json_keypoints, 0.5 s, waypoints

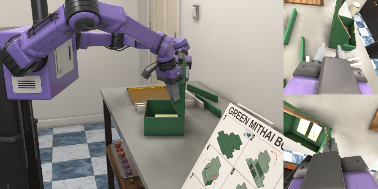R 558 -42 168, 20 21 -96, 69 -72 -2, 6. L 577 286 163, 4 -81 -58, -100 -7 3, 38. Base. Camera 607 -1303 539, -13 95 -27, 99 13 -3
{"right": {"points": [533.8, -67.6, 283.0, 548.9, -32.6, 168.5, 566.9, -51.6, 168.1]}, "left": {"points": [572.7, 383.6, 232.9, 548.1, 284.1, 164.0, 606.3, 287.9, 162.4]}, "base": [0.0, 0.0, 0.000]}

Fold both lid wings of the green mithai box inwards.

{"right": {"points": [534.4, -67.9, 281.2, 551.6, -35.3, 166.6, 565.3, -49.9, 166.3]}, "left": {"points": [574.1, 356.2, 230.6, 547.0, 256.2, 162.2, 610.3, 259.8, 161.4]}}
